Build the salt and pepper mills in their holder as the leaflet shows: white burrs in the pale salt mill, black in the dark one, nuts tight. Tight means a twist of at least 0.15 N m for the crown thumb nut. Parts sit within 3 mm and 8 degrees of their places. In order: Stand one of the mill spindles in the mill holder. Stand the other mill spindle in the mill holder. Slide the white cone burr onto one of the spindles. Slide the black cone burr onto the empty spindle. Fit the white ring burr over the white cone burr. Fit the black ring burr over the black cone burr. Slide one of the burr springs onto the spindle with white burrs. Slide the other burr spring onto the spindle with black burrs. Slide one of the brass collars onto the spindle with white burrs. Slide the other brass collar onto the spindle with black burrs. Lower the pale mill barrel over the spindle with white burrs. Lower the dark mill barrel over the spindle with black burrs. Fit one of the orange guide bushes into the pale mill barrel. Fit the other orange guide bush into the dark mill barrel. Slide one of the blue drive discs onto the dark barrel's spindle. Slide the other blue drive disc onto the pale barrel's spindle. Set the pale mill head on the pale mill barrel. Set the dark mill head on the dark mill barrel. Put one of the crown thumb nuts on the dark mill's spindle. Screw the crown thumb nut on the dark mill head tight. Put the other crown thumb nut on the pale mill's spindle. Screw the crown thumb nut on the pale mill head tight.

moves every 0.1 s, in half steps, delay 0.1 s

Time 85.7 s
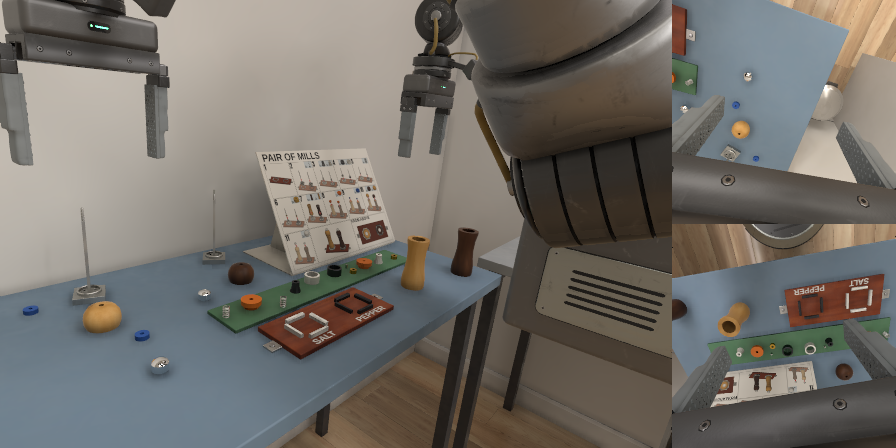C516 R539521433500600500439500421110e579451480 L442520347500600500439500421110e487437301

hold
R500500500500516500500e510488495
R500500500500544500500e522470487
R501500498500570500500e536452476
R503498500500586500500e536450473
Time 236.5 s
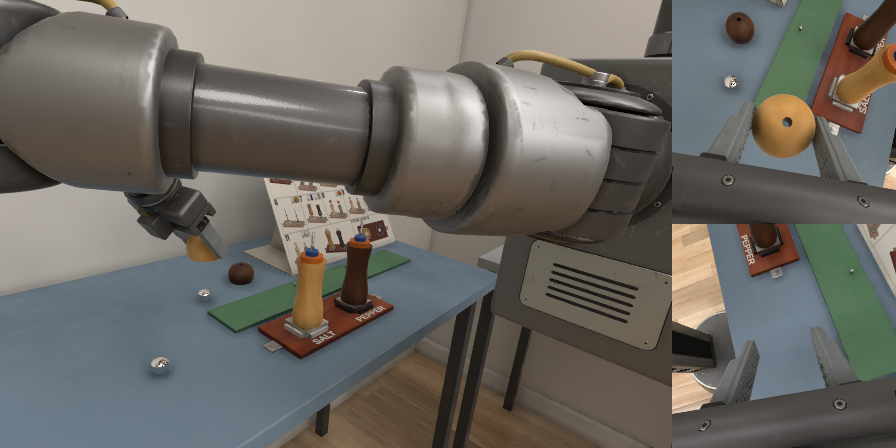C516 R562561478452576457434500575051e657493509 L458559402534577555585501447055e451503303

L606458498500522500500
L603462498501524498500
L590466497499522497500
L573472497499520497500
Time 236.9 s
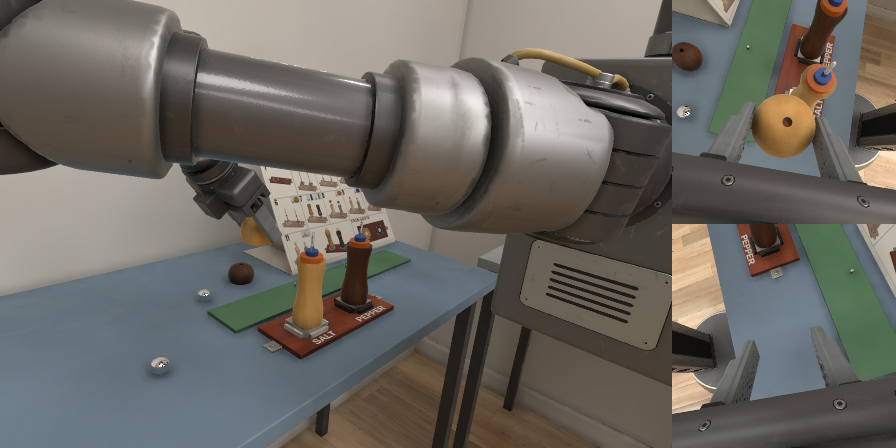C516 R562561478452576457434500575051e657493509 L479551401542577549575501434055e451500304

L550480498498516499500
L533488498500512500500
L517494500
L506498499501502498500
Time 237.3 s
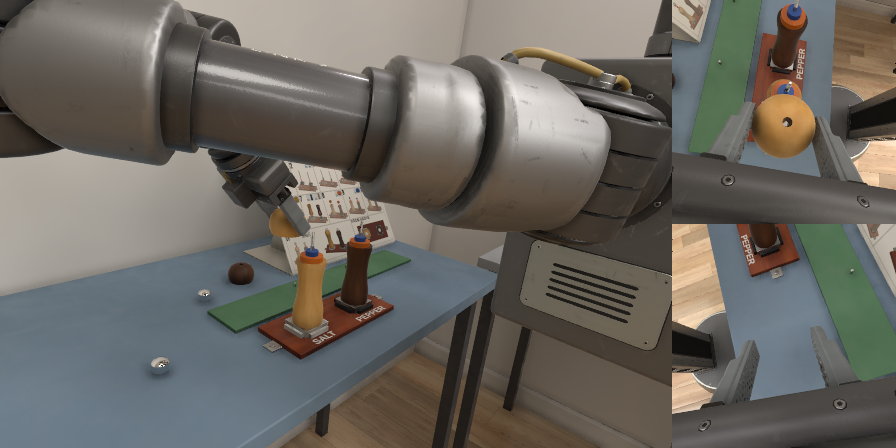C516 R562561478452576457434500575051e657493509 L487548401546577545569501428055e451498306

hold
hold
hold
L517500517
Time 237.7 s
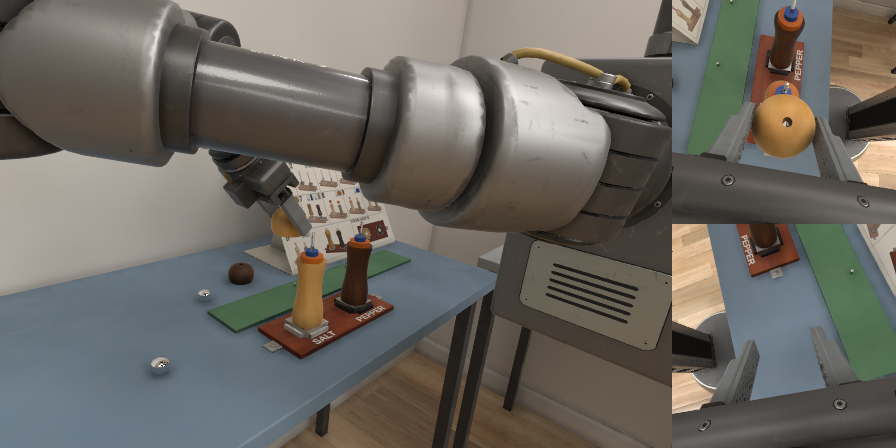C516 R562561478452576457434500575051e658493509 L486548401546576545569500428055e451499306

L533498533e495490538
L542498541
L539500539
L528510527
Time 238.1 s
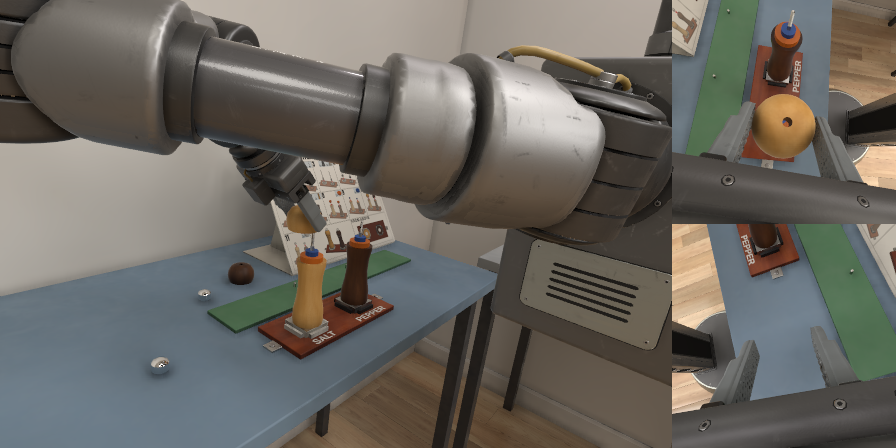C516 R562561478452576457434500575051e658493509 L494548408546577545569500428055e450497315

L514520512500500500500
L503528502
L500534500
L500542500
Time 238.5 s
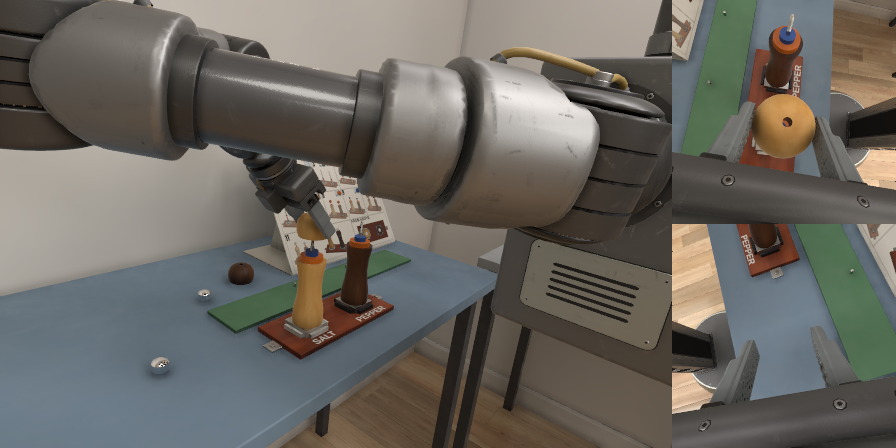C516 R562561478452576457434500575051e657493509 L495554410546577545569500428055e449500317

L500548500
L500542500
L500528500
L501514498
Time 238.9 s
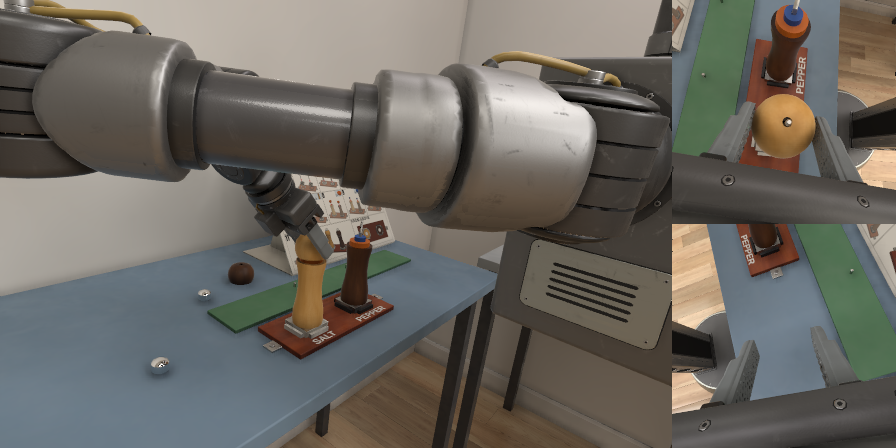C516 R562561478452576457434500575051e658493509 L495562410546577544569500428055e449505318

hold
hold
hold
L500500500500500500515
L500500500500500500514
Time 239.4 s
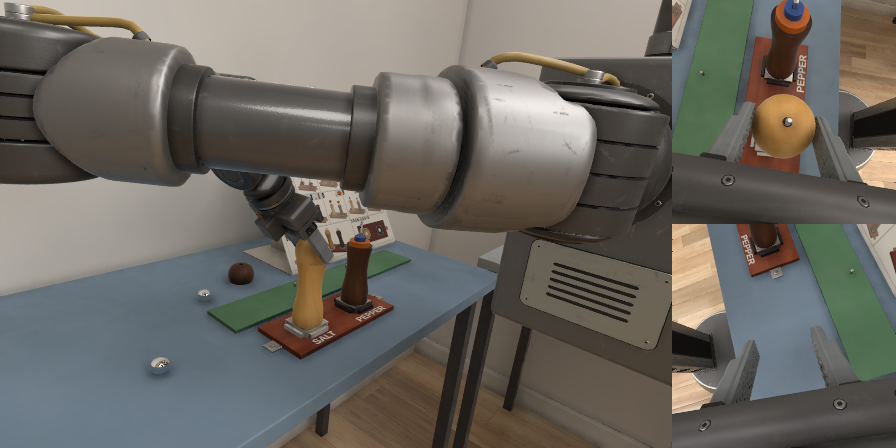C516 R562561478452576457434500575051e658493509 L496562410546577545569500428055e449505318

hold
hold
hold
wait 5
L488486489
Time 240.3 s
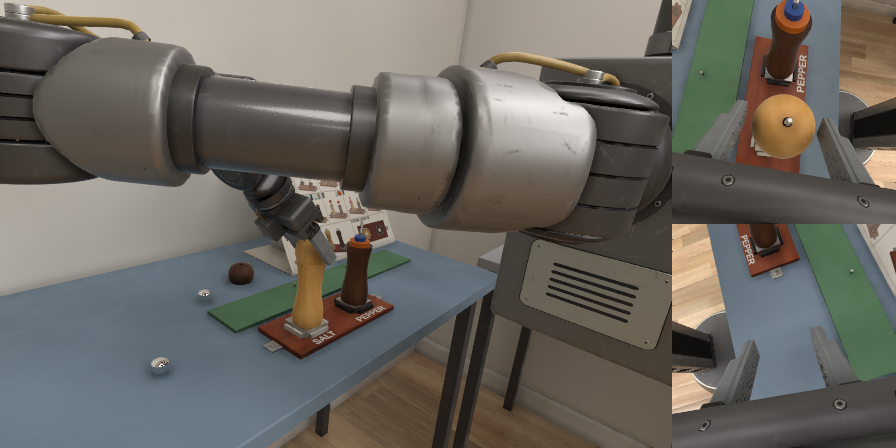C516 R562561478452576457434500575051e658493509 L496563410546577545569500428069e449505318

L474470477
L460458470500500500506
L448456469
L434468483500502500500e504476473
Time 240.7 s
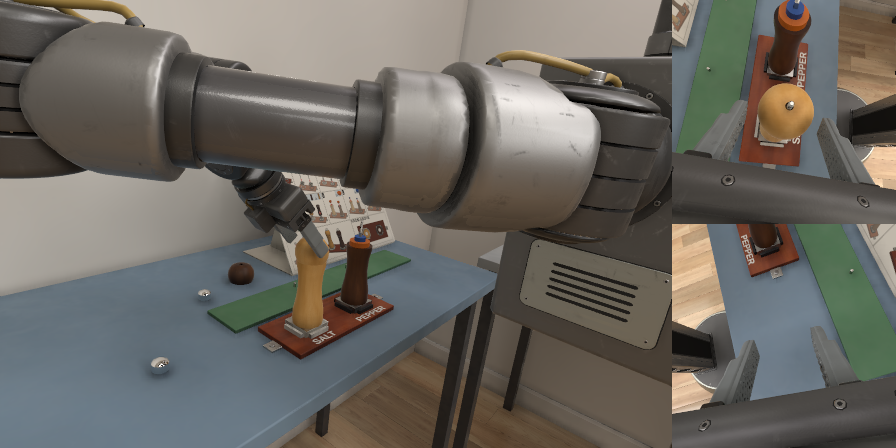C516 R562561478452576457434500575051e658493509 L490556405546577545569500428069e450502310

L424488504
L421512530500502500497
L423534549
L431550562500498500500
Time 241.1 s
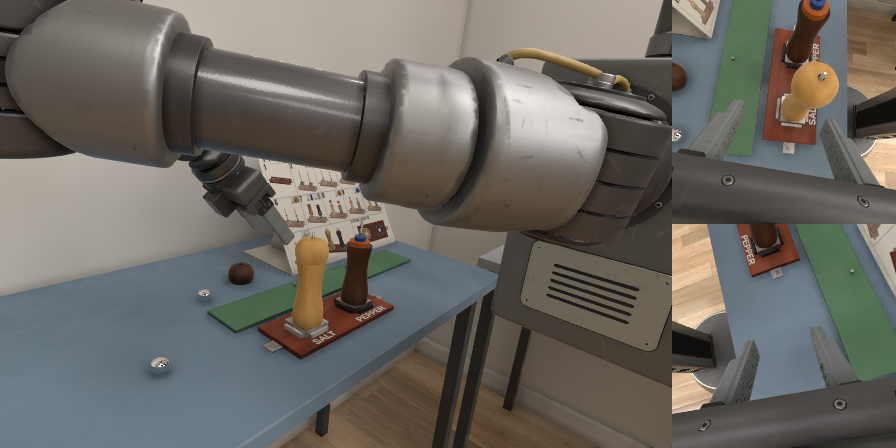C516 R562561478452576457434500575051e658493509 L474555407547576544568500427072e449500315

L438556569499494502500
L444562573499492502500
L450564575499490502500
L454566577502486501500
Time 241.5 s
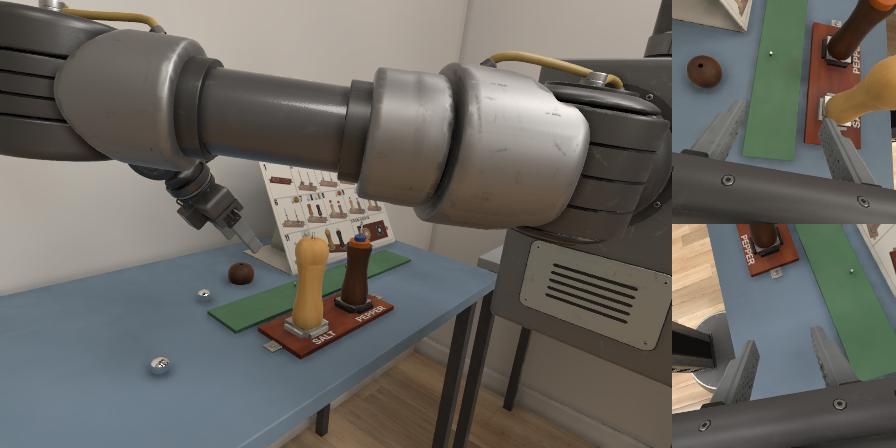C516 R562561478452576457434500575051e658493509 L461566421546577545571499429072e449505331

L458564578502482501500
L459564576499482502500
L463560574499486502500
L469552566501494503500
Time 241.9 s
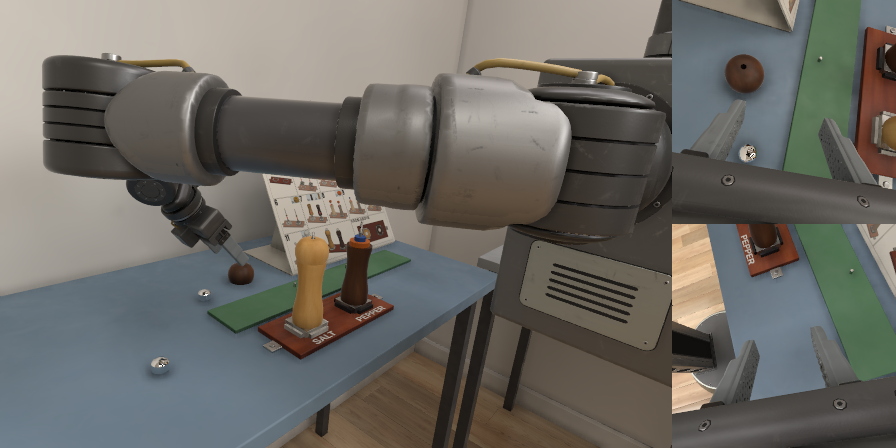C516 R562561478452576457434500575051e658493509 L453579437541577550578499437072e451512348

L474544552
L481530538502502501500
L489520524
L495510511
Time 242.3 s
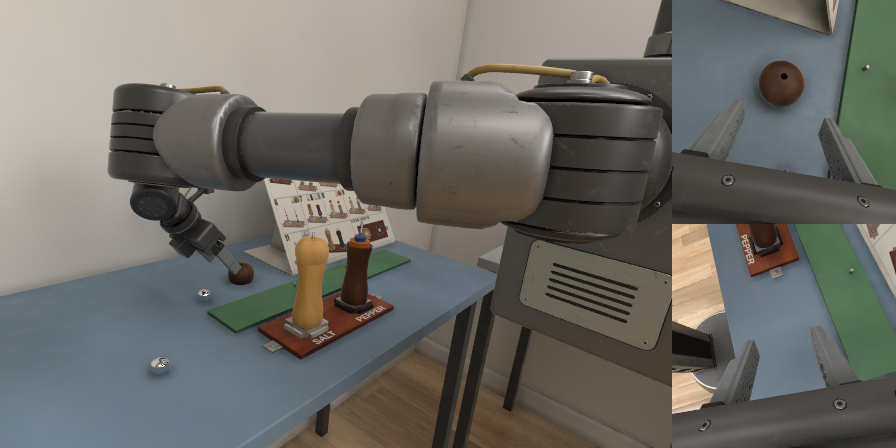C516 R562561478452576457434500575051e658493509 L448587447540576550578500437072e456515361

L498504503
hold
hold
L513504514
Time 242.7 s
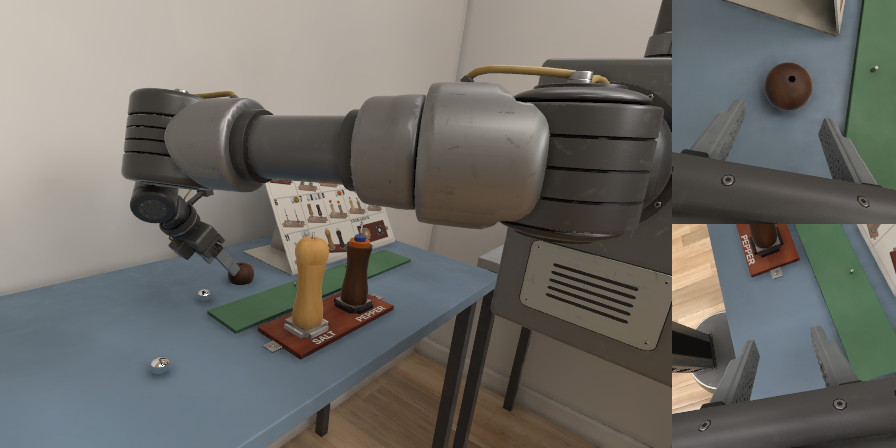C516 R562561478452576457434500575051e658493509 L447588447540577550578500437072e456516361

L524506529
L535512541
L537518545
L531528533
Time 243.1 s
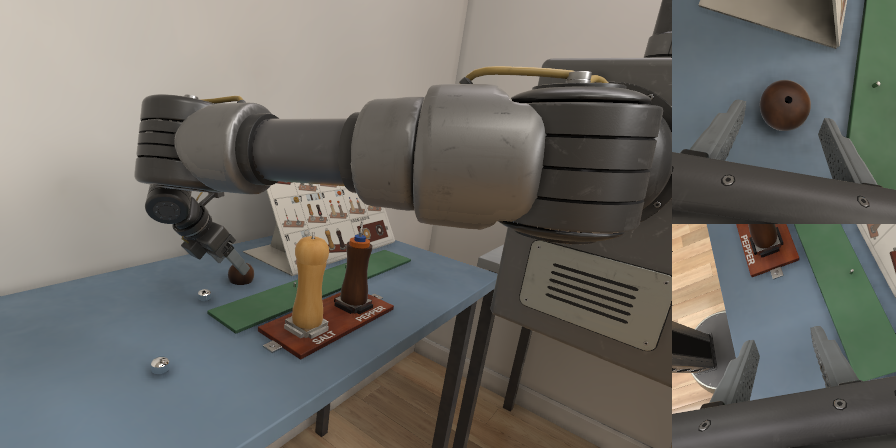C516 R562561478452576457434500575051e658493509 L453590455540577550578500437072e459518367

L518532520
L507530507
L502522504
hold
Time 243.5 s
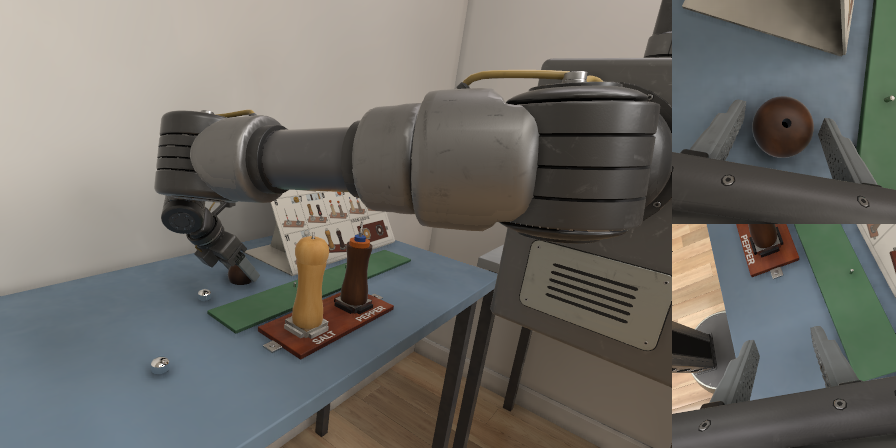C516 R562561478452576457434500575051e658493509 L456596458540577550578500437072e461522370

hold
L500500500
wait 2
L500498500500500500476
hold
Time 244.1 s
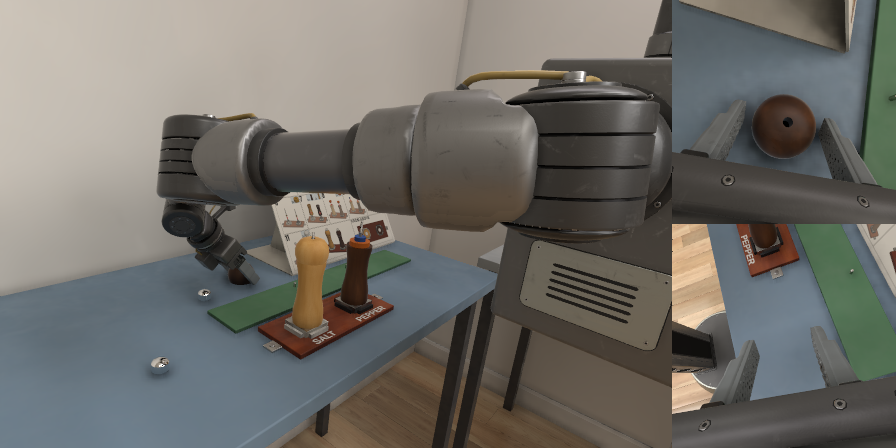C516 R562561478452576457434500575051e658493509 L456597458540577550578500438072e461522370

hold
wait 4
L500500500500500500490
hold
hold
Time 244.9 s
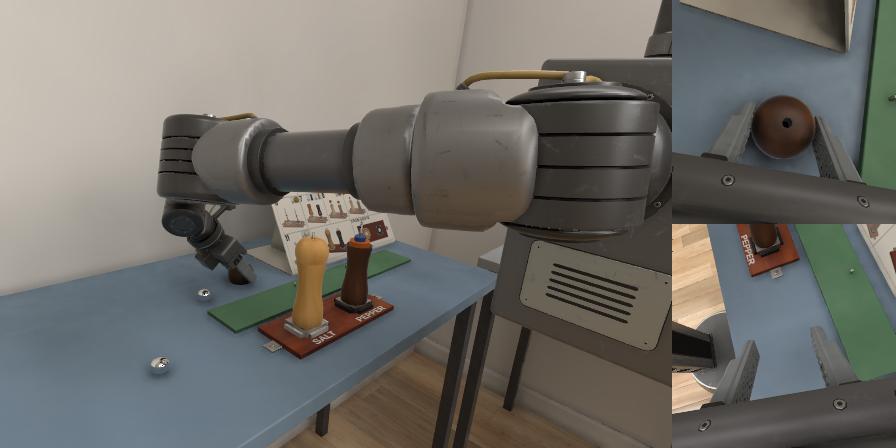C516 R562561478452576457434500575051e658493509 L456597458540577550578500437054e461522370

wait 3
L501478498
L505452496
L518426488
L535414481
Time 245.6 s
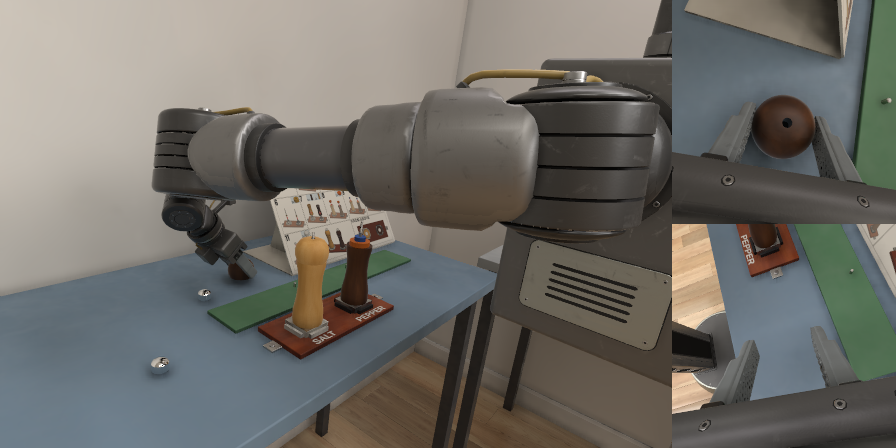C516 R562561478452576457434500575051e658493509 L456591457540577550578500438054e459517366

L552414468
L563418461
L571426457
L576432453498504499500
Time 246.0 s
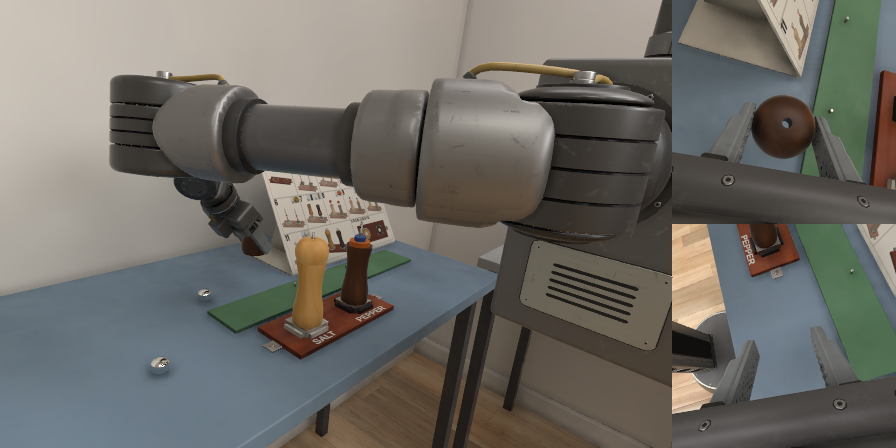C516 R562561478452576457434500575051e658493509 L467573451539577551578501438054e453510353

L579436450498506499500
L580438448499508497500
L581442446499510497500
L583446443498510499500
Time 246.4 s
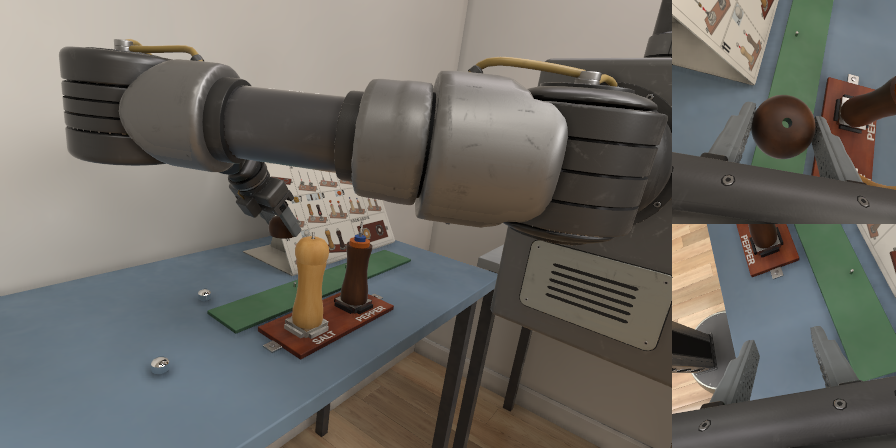C516 R562561478452576457434500575051e658493509 L483560440541577549576500435054e450505343

L583452443498508499500e494472467
L581458446501506498500
L573468454
L563476466498500499500
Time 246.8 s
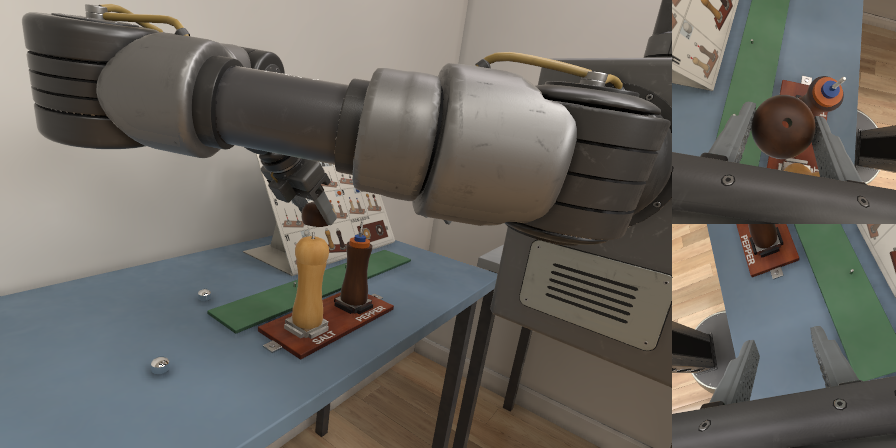C516 R562561478452576457434500575051e658493509 L500551429543577547573501432054e450500337

L545486477
L530492484
L516496491
L505498496501498498500
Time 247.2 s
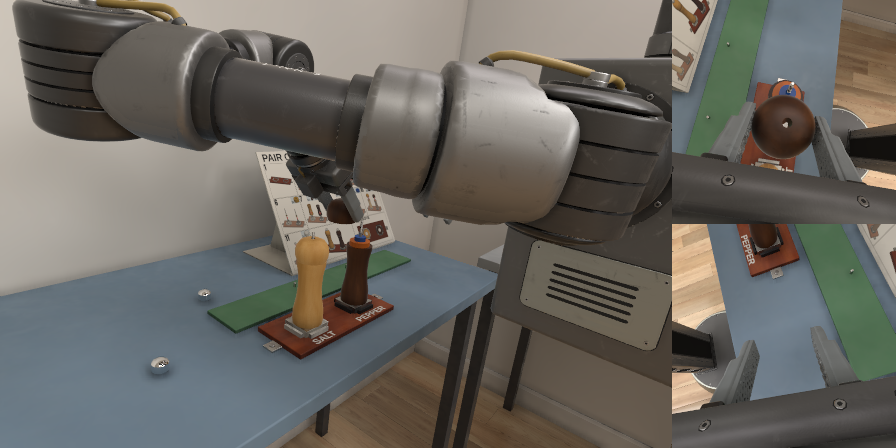C516 R562561478452576457434500575051e658493509 L508548425543577547573500432054e450499337

L500500500
L500500500500500500500
hold
L509500511
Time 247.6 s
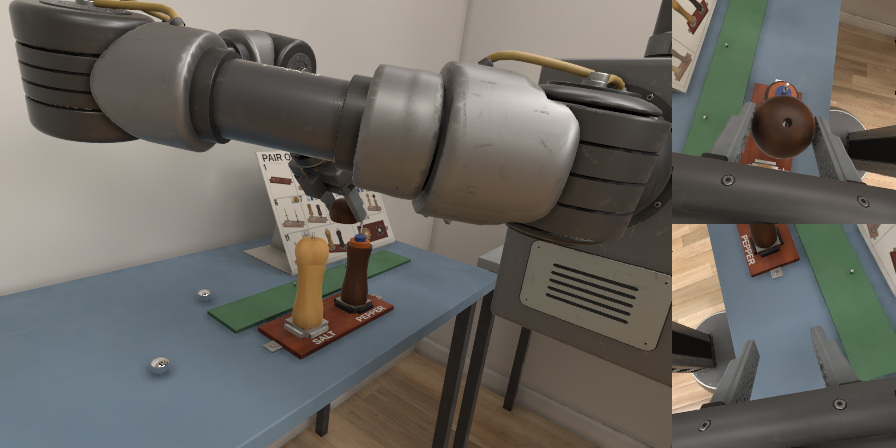C516 R562561478452576457434500575051e658493509 L508548424543577547574500432054e450499337

L523500526
L534500538
L538498543
L533504537
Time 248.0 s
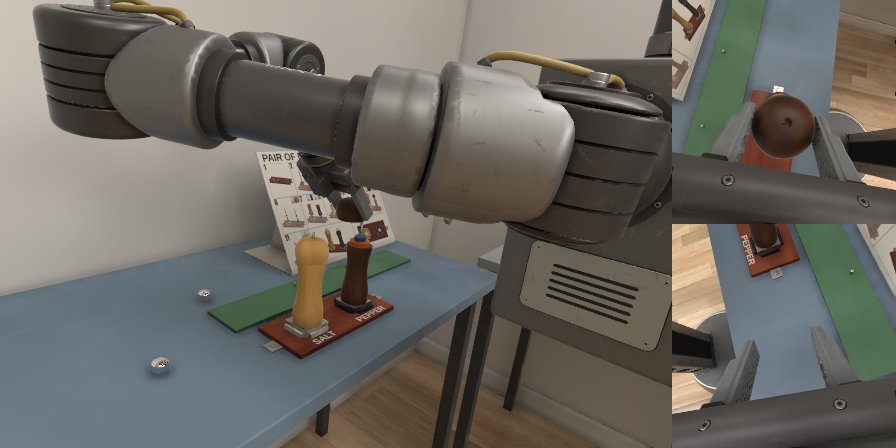C516 R562561478452576457434500575051e658493509 L513548430543577547574500432054e451499346

L520514521
L508524506
L503530499
L500540500
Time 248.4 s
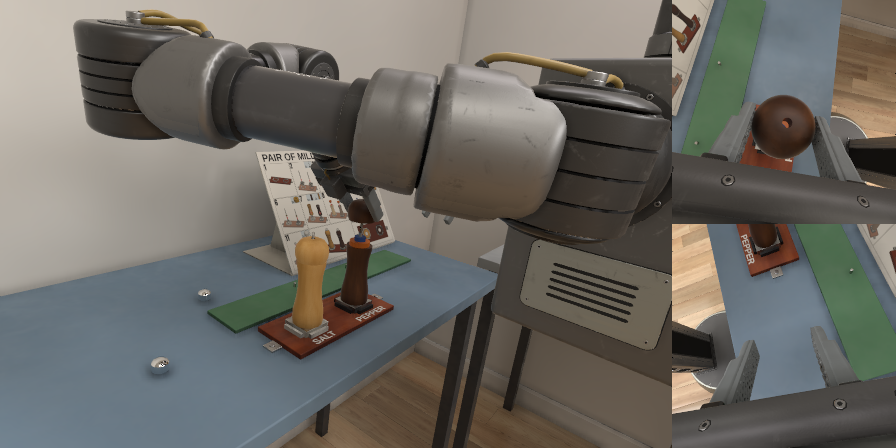C516 R562561478452576457434500575051e658493509 L517552434543577547574500432054e452502350

L500548500
L500546500e498524499
L500534500
L498520499
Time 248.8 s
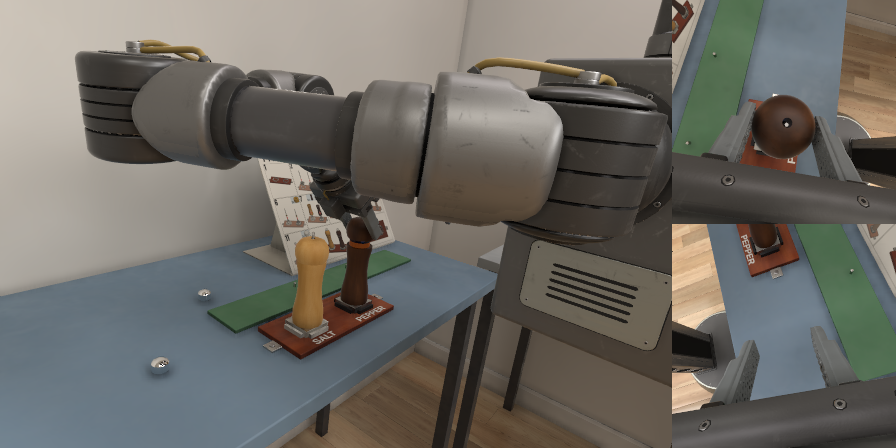C516 R562561478452576457434500575051e658493509 L517561434543577547574500432054e452507350

hold
hold
hold
L502500501500500500515
hold
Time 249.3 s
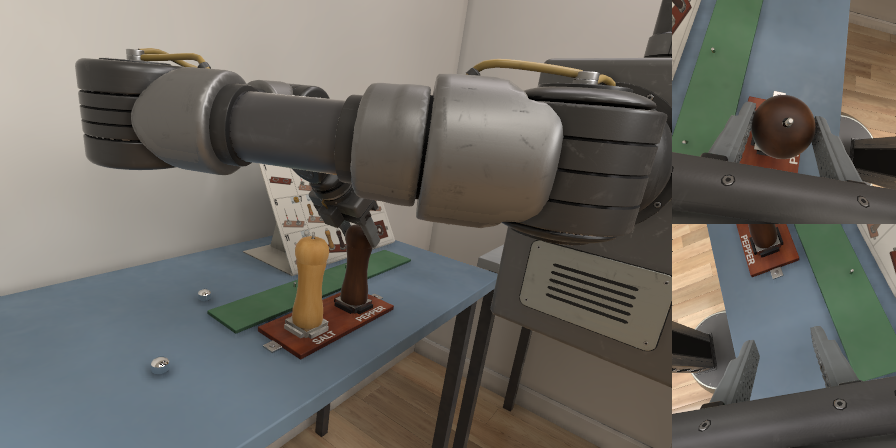C516 R562561478452576457434500575051e658493509 L517562434543577547574500432054e452508350

hold
hold
hold
hold
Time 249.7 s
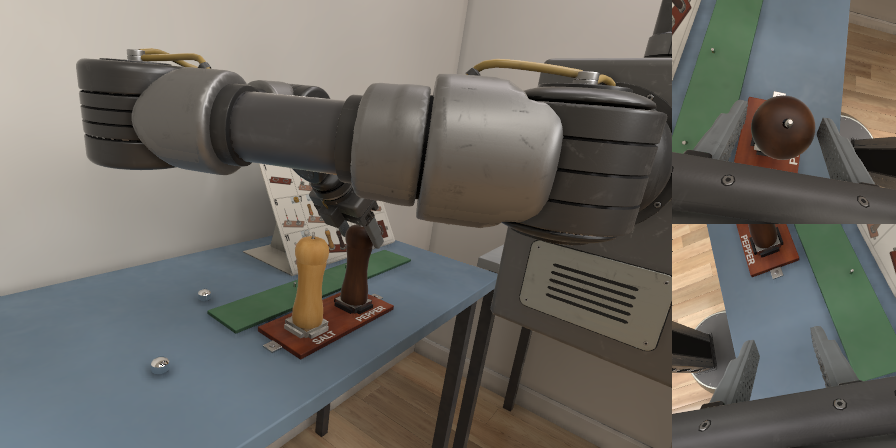C516 R562561478452576457434500575051e658493509 L517563434543577547574500432069e452508350

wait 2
L489486488
L478470475
L463456465499494502500
L454454461495490504500
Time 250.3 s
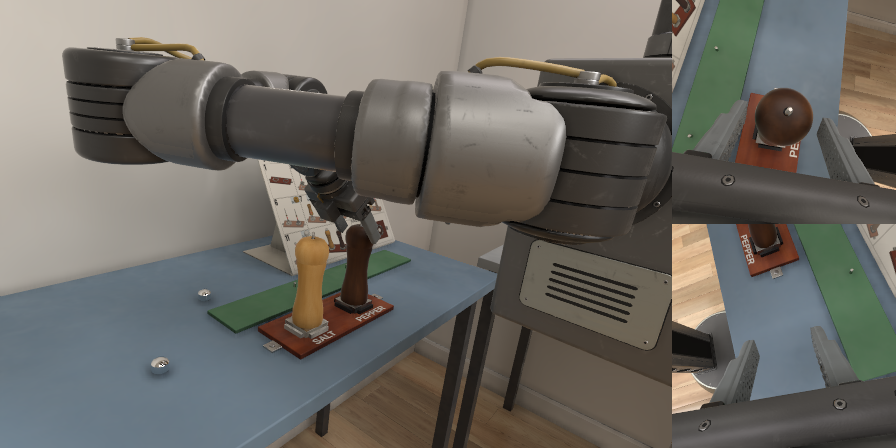C516 R562561478452576457434500575051e658493509 L513557430542577548575500434069e451504345

L442460467491482506500
L433470481489474509500
L429490497485470511500
L426510509483468510500
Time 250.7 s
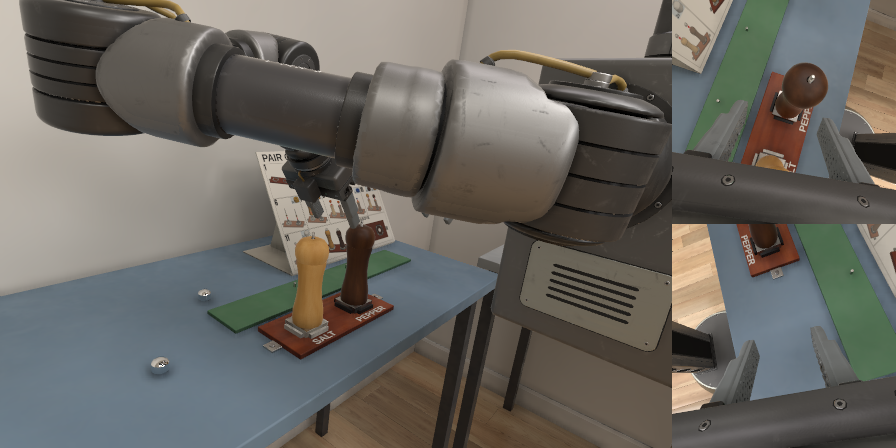C516 R562561478452576457434500575051e658493509 L500551426530583548585500447069e450497338

L426528519480468511500
L424538523479468510500
L422546521479470510500
L417552518477470508500
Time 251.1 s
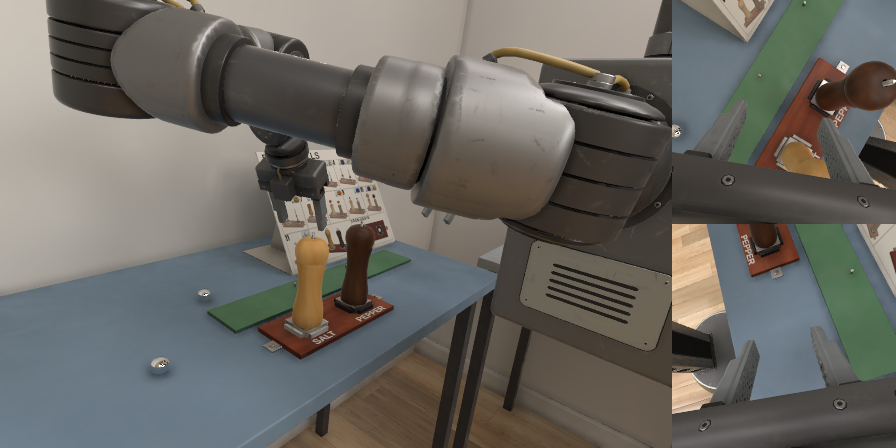C516 R562561478452576457434500575051e658493509 L484558430515590540594499467069e452495345

L413558513475470507500e511500544
L412562507475472507500e515496549
L410564501475472507500e516492547
L412562497475470505500e516502547
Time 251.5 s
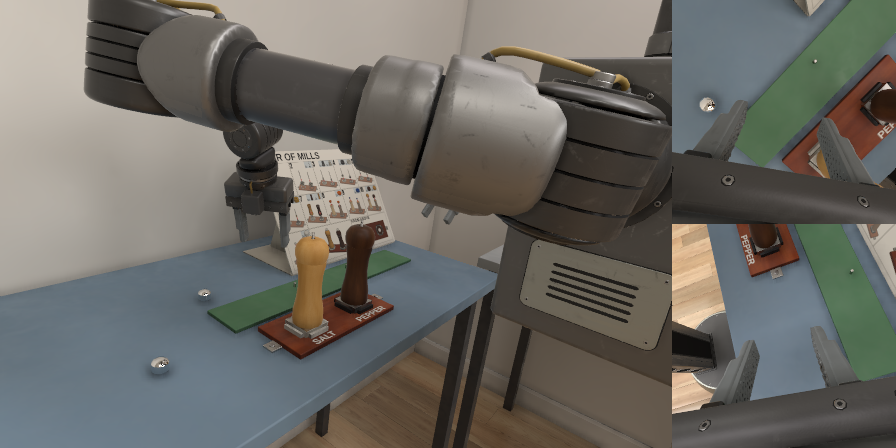C516 R562561478452576457434500575051e657493509 L466570431504597526599499487069e454495354

L415560497476468503500e518512551
L423558495479468502500e520514552
L432556497480468501500e525510559
L441548498483470500500
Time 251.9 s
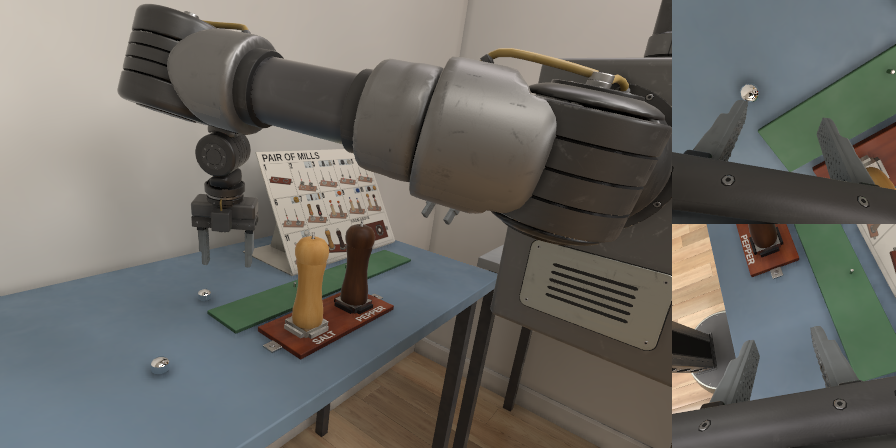C516 R562561478452576457434500575051e657493509 L450582430500599510599499510069e458497365

L456538501486474500500
L468528500488478499500
L483516500491484499500
L493506500496490499500
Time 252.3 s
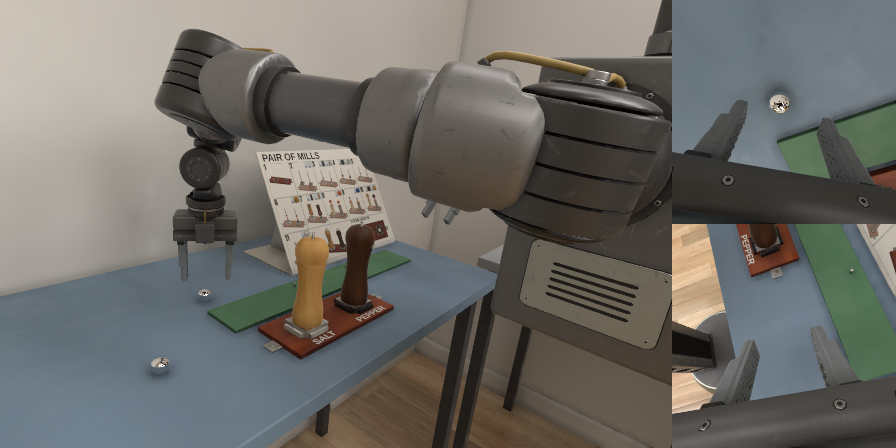C516 R562561478452576457434500575051e657493509 L443588431500600501597500526069e463501375

L497502501497496501500
hold
hold
hold
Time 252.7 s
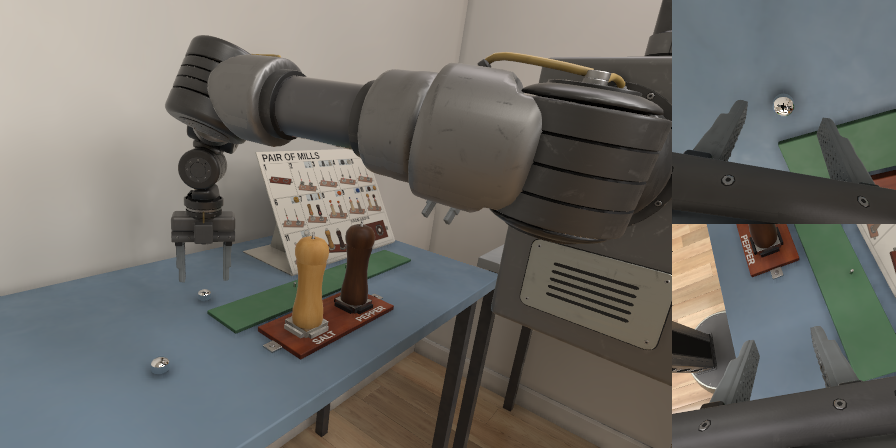C516 R562561478452576457434500575051e657493509 L442589431500600500596500528069e464502376

L501510498500492500471
L501524498500484500500
L501536498500482500500
L500542500500484500500
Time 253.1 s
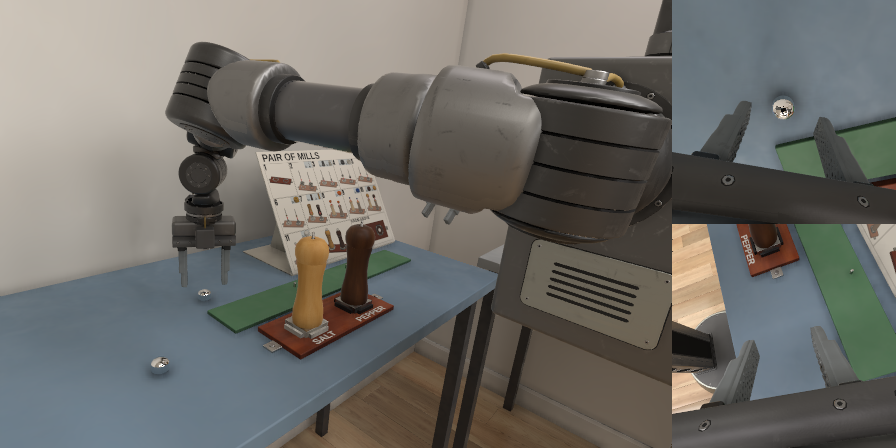C516 R562561478452576457434500575051e657493509 L443593430500600500593500536048e464505376

L500538500500490500500
L500528500
L500514500
hold
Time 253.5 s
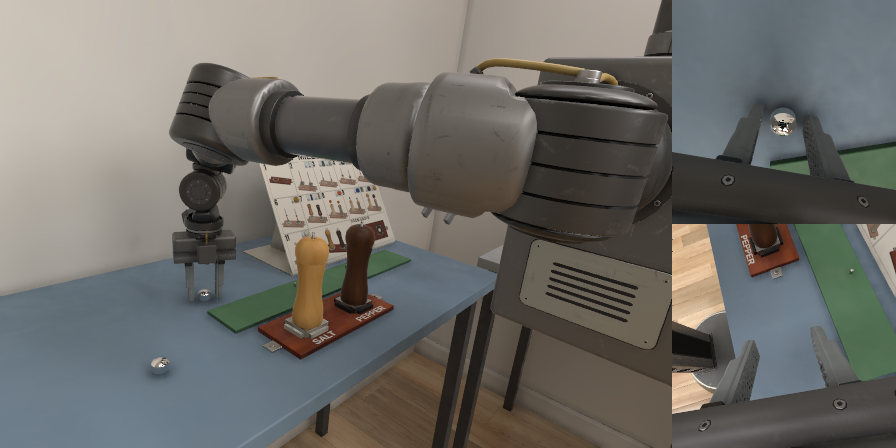C516 R562561478452576457434500575051e657493509 L443599430500600500592500540040e465509377

hold
hold
L500498500500498500460
hold
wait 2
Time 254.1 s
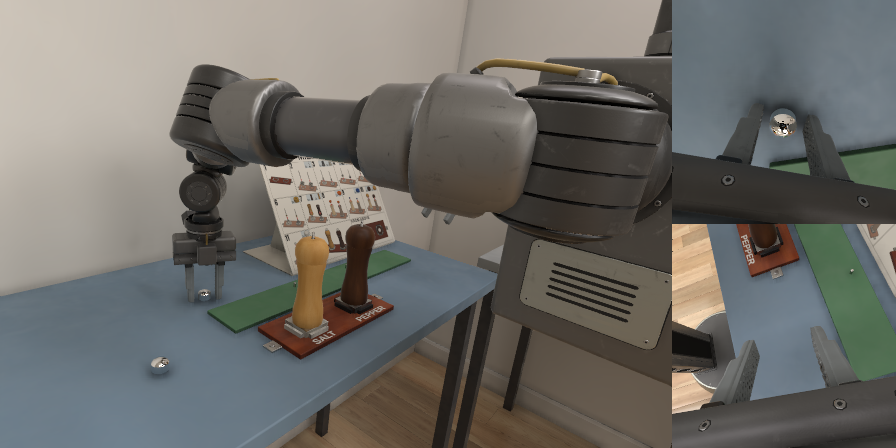C516 R562561478452576457434500575051e657493509 L443599430500600500591500541033e465509377

hold
hold
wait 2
L501476498500498500500
L504450498500494500500
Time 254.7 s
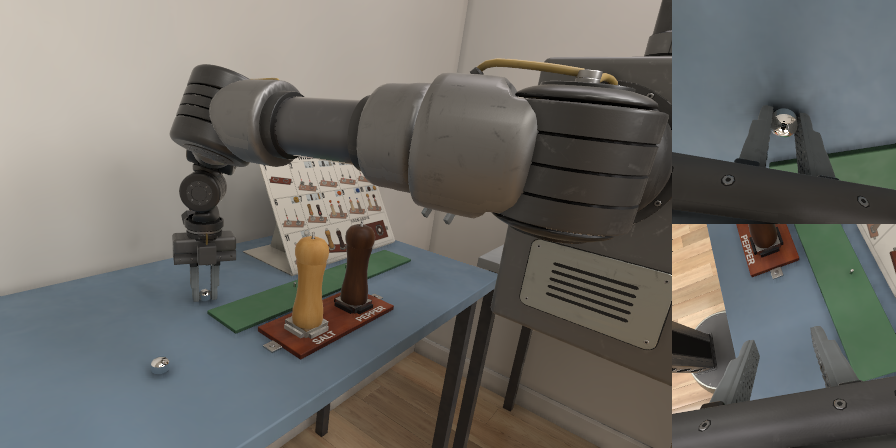C516 R562561478452576457434500575051e658493509 L443599430500600500591500541023e464508377

L517424500500480500500e495436487
L532414500500468500500e499420487
L547414499500462500500e501418484
L557420498500460500500e506422485
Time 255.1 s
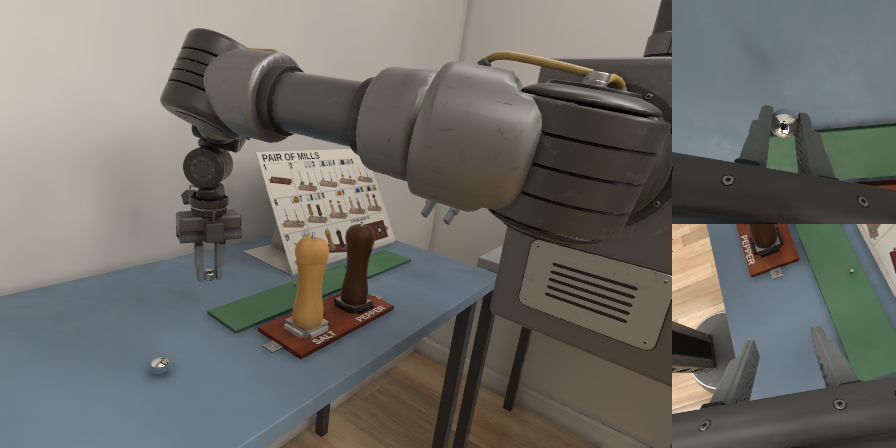C516 R562561478452576457434500575051e657493509 L447583430499600500584500555023e463493373

L564426498498460499500e509432487
L570430500499460497500e514432490
L578434500499460497500e519432494
L583436499498460499500e522436496
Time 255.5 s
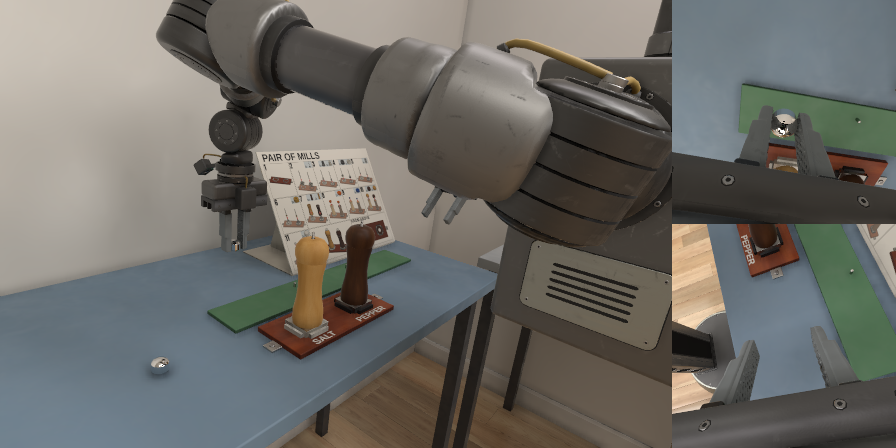C516 R562561478452576457434500575051e657493509 L460568430500600500564500576023e466479371

L589438498500460500500e526440498
L593440499500460500500e528444502
L599444498498460499500e530452506
L604448501499460497500e538450512
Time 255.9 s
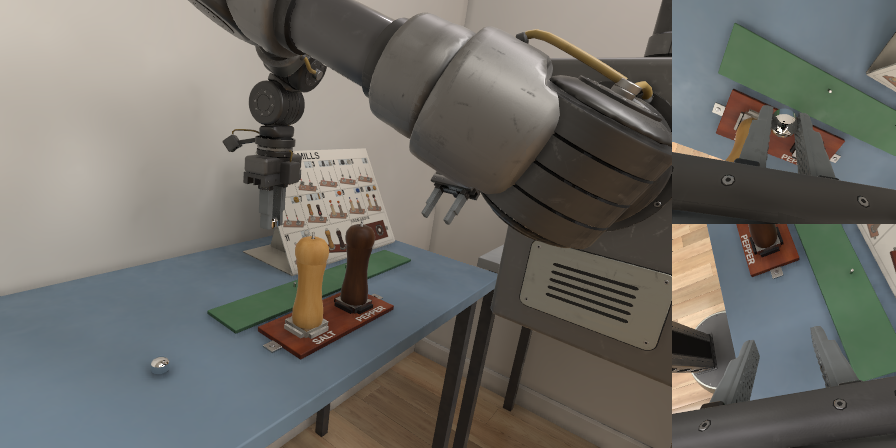C516 R562561478452576457434500575051e657493509 L478556430499600500540500592023e471467371

L608458502499460497500e539458517
L611464504500460500500e539468525
L608476506498460499500
L602488510498460499500
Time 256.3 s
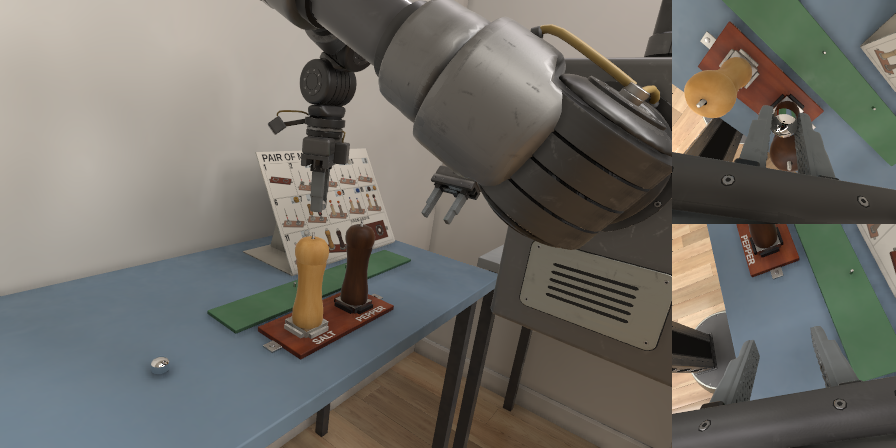C516 R562561478452576457434500575051e657493509 L501547430499600500513500599023e479461376

L589504513499460497500
L573514514501462498500e533502537
L548518511500466500500e531494526
L528516509500472500500e521496519
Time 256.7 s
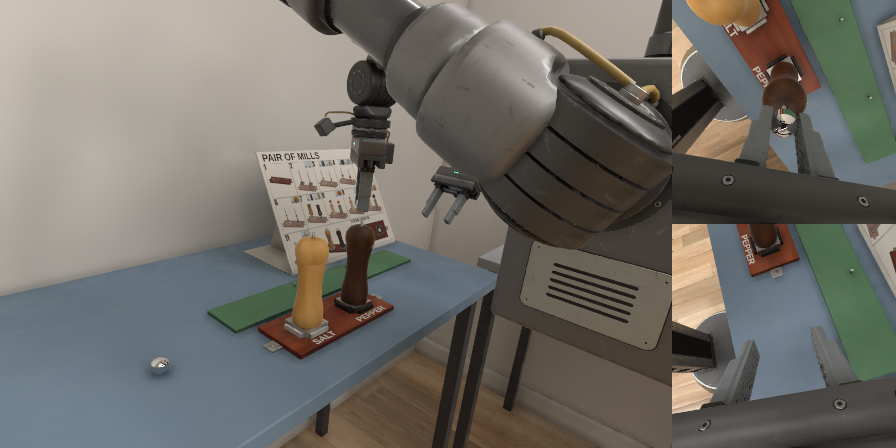C516 R562561478452576457434500575051e657493509 L518548433500600500485500599023e486461383

L514510505501480498500
L503504502501488498500
L500502500500494500500
hold
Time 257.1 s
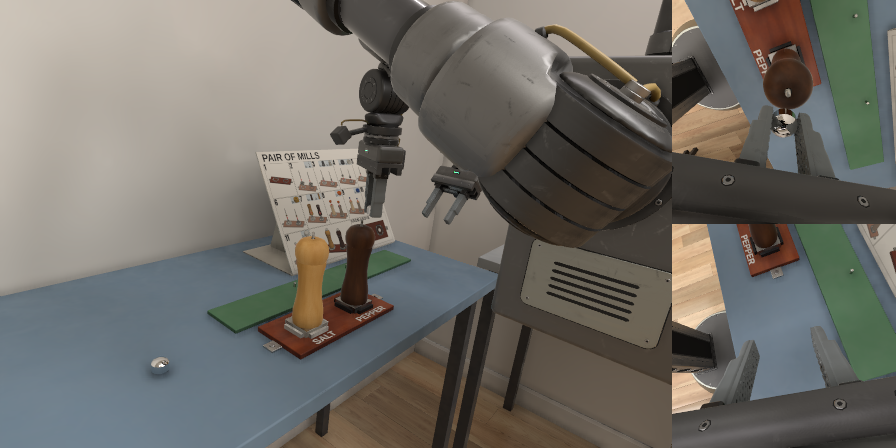C516 R562561478452576457434500575051e657493509 L520550434500600500472500596023e487461385

hold
hold
hold
L483500496
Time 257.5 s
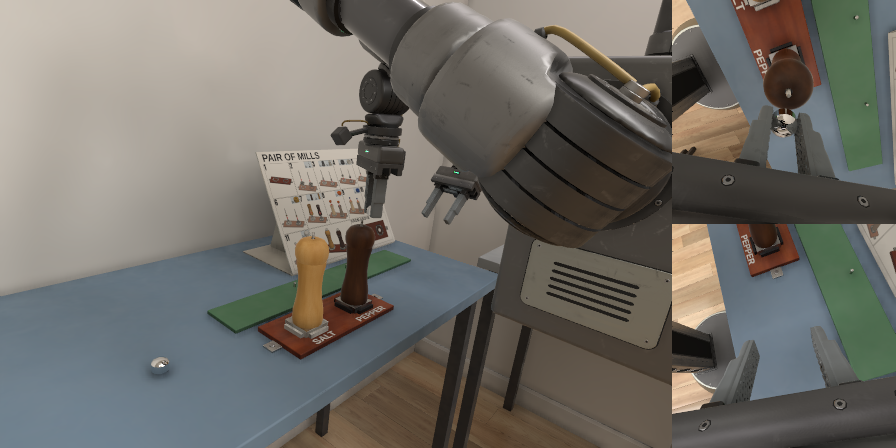C516 R562561478452576457434500575051e657493509 L520550434500600500472500596023e487461385

L470500491
L472508491
L485516494
L494520498
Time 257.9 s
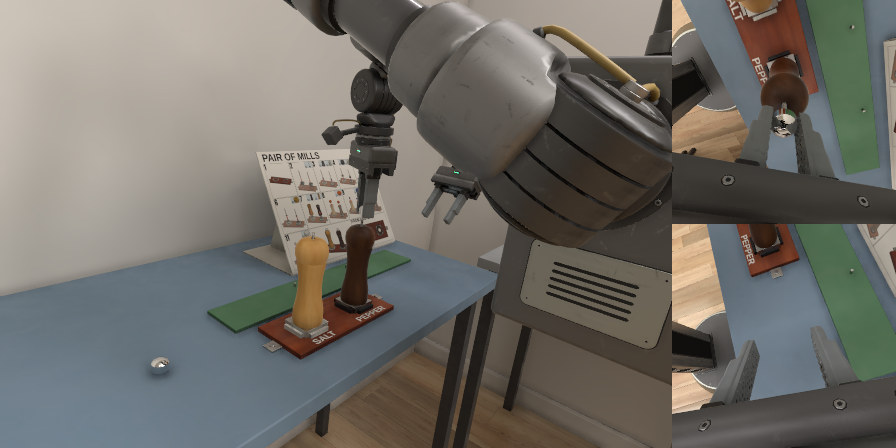C516 R562561478452576457434500575051e657493509 L516551433500600500472500596023e484463383

L498518499
hold
L500504500
hold
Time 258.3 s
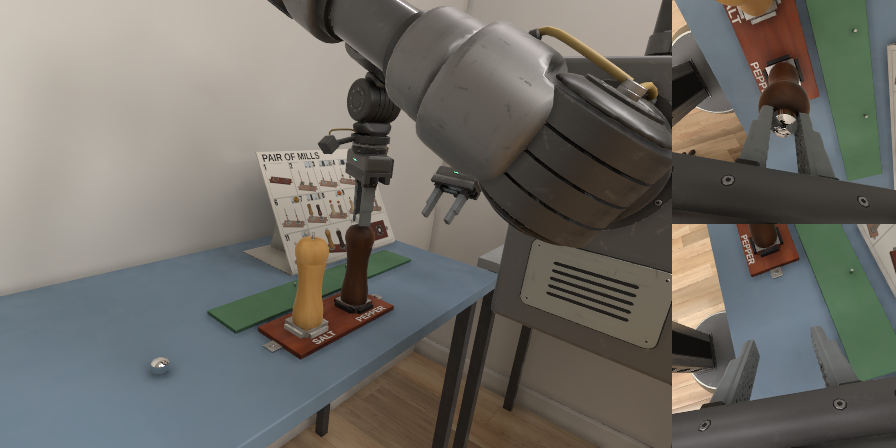C516 R562561478452576457434500575051e657493509 L515554432500600500472500596023e483464383

hold
hold
L500500500500544500500
L500500500500590500500
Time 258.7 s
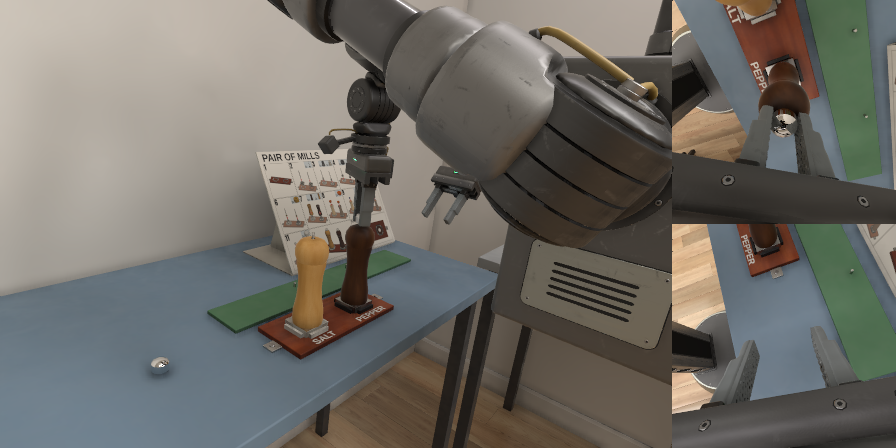C516 R562561478452576457434500575051e657493509 L515554433500600500482500598023e484464383

L500500500500614500500e512480496
L500500500500616500500
L500500500500614500500
L498500499500614500500e513480495
